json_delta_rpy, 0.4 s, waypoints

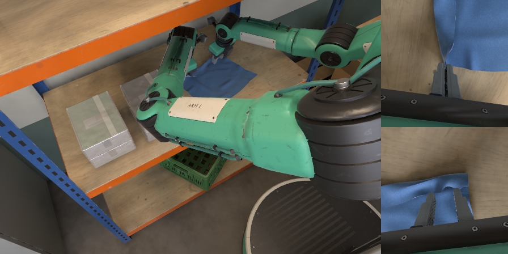R 779 -25 623, 33 0 -94, 23 -97 8, 30. L 740 162 661, 25 -1 -97, -97 -3 -25, 1. Camera 5 480 1412, 54 -23 -81, -49 -87 -7

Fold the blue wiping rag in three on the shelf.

{"right": {"position": {"x": 8.2, "y": 2.1, "z": -6.7}, "rotation": {"roll": -0.3, "pitch": -0.1, "yaw": 0.0}}, "left": {"position": {"x": 0.3, "y": 0.2, "z": 0.6}, "rotation": {"roll": 0.1, "pitch": 0.7, "yaw": -0.1}, "grip": 0.00}}
